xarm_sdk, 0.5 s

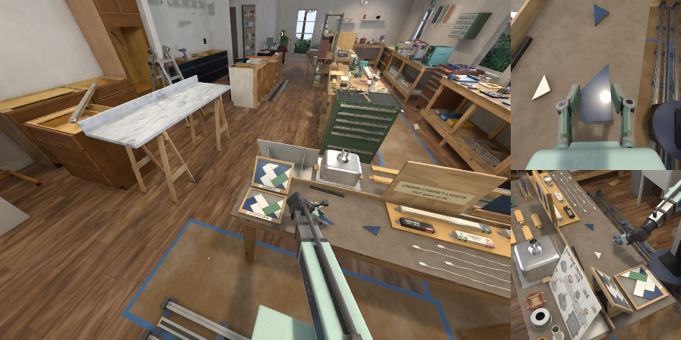R 640 8 879, 24 -71 -66, -96 -27 -5, 52. Base. Camera 35 196 1685, 71 23 -66, 31 -95 0
arm.set_servo_cartesian([640.2, 7.6, 878.9, -175.6, -48.4, -77.3])
arm.set_gripper_position(461)
base.move(0.0, 0.0, 0.0)

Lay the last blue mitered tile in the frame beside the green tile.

arm.set_servo_cartesian([689.5, 166.3, 876.8, -177.2, -48.2, -59.2])
arm.set_gripper_position(374)
base.move(0.0, -0.1, 0.0)
